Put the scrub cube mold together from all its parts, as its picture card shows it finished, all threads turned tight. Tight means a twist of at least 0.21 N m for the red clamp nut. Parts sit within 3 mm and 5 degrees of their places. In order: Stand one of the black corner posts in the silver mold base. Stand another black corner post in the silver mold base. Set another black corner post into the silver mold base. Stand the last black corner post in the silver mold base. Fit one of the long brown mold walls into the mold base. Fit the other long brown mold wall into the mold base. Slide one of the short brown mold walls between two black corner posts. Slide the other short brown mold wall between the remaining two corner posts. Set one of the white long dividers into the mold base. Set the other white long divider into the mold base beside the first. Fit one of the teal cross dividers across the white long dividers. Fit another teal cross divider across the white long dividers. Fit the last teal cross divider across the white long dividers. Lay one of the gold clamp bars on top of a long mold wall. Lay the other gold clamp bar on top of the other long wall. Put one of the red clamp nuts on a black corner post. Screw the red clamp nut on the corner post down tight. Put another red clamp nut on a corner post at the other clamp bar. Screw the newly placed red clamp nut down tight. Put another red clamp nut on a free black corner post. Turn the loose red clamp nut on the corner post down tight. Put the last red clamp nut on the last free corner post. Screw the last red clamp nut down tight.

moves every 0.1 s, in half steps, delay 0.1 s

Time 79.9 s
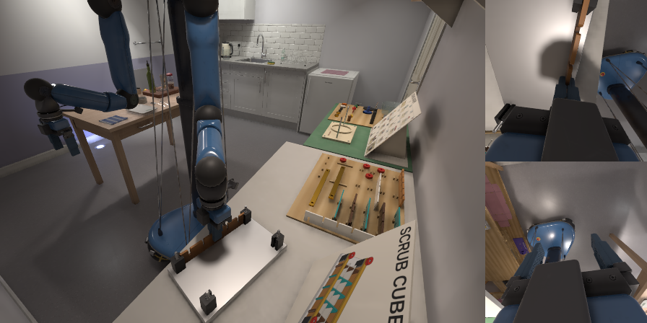C532 R330607441500600500410500543094e367574507 L480635363500600499432500573005e469572443

hold
L500502500500500500510
L500502500500500500508
hold
hold
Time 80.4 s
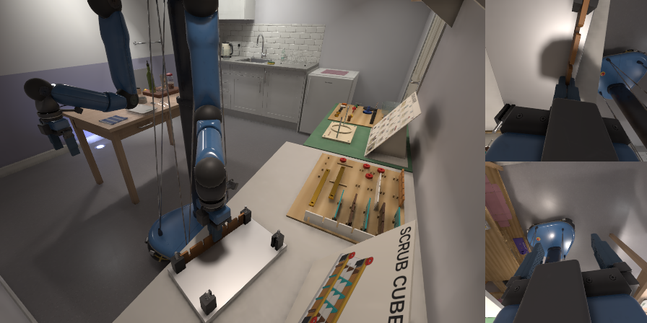C532 R330607441500600500410500543094e367574507 L480635363500600500432501573005e469572442

hold
hold
L500488500
L500472500
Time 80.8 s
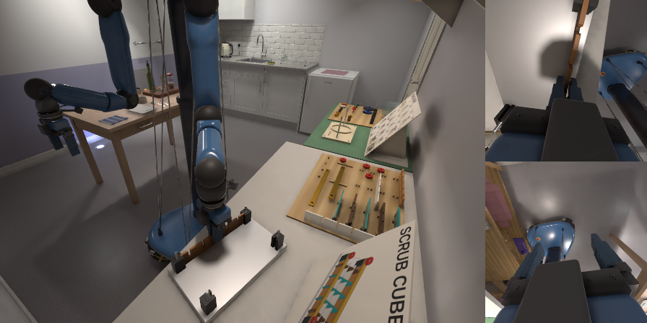C532 R330607441500600500410500543094e367574507 L480635363500600499432501573013e469572443

L500462500
L500458500
L501456490
L502452471
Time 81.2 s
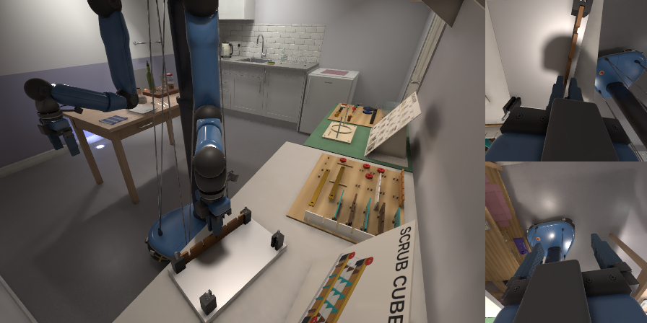C532 R330607441500600500410500543094e367574507 L480627363500600499432501573013e469572443

L502456463
L501466467
L500468469
L502464463
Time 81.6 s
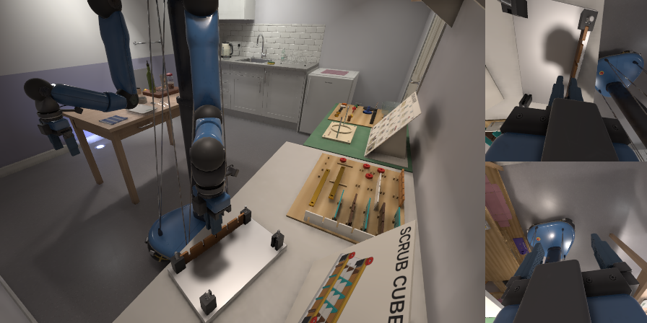C532 R330607441500600500410500543094e367574507 L480618356500600499432501573013e469570436

L501452452
L501436438
L500426427
L497422422
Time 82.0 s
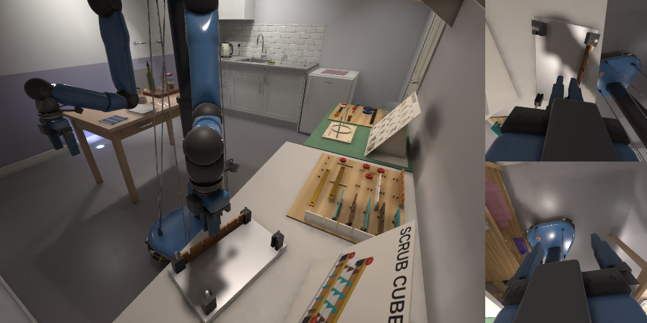C532 R330607441500600500410500543094e367574507 L480608346500600499432501573013e471565424

L495422424
L494420426
L491418429
L489418430498504499500
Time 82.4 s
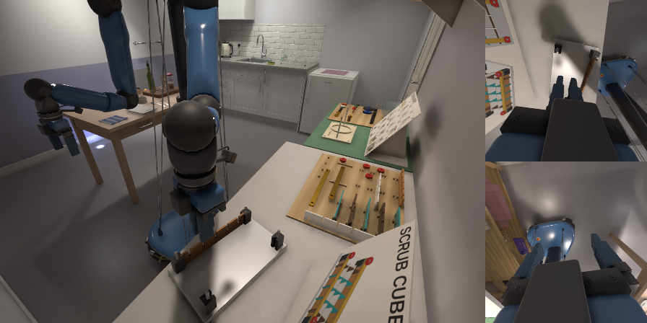C532 R330607441500600500410500543094e367574507 L479589327500600500432500573013e472553406

L484418431500518500500
L480418430500536500500
L475420435500546500500
L472426444500546500500
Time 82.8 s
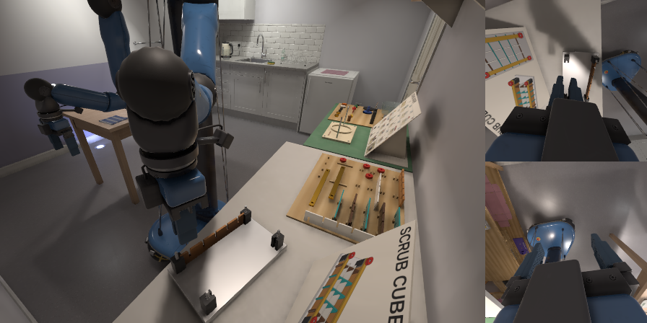C532 R330607441500600500410500543094e367574507 L475571311500600500447500585013e471537390

L473436455500536500500
L480454469500518500500
L487472482498506499500
hold
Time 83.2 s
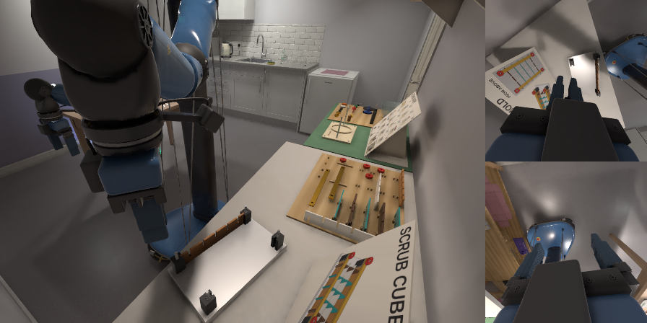C532 R330607441500600500410500543094e367574507 L470558302500600500467500594013e468520380

L500498500
hold
hold
L500498500 B497501500
